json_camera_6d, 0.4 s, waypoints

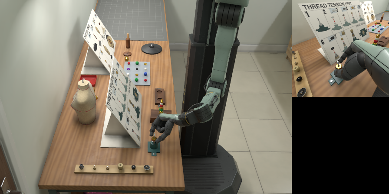R 45 187 1557, -56 81 19, -53 -52 67, 16, tips 20 31 149, 20 82 150, 8 52 89, -13 48 80. Base. Camera 1163, 2 -80 -61
{"arm": {"position": [0.045, 0.187, 1.557], "rotation": [-0.643, -0.272, -0.716, -0.526, -0.523, 0.671], "gripper": 0.016, "thumb": [0.020, 0.031, 0.149], "index": [0.020, 0.082, 0.150], "middle": [0.008, 0.052, 0.089], "ring": [-0.013, 0.048, 0.080]}, "base": [0.000, 0.000, 0.000]}

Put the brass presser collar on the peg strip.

{"arm": {"position": [0.045, 0.189, 1.558], "rotation": [-0.638, -0.275, -0.720, -0.530, -0.521, 0.669], "gripper": 0.012, "thumb": [0.020, 0.035, 0.149], "index": [0.021, 0.078, 0.150], "middle": [0.008, 0.052, 0.090], "ring": [-0.013, 0.048, 0.080]}, "base": [0.000, 0.000, 0.000]}
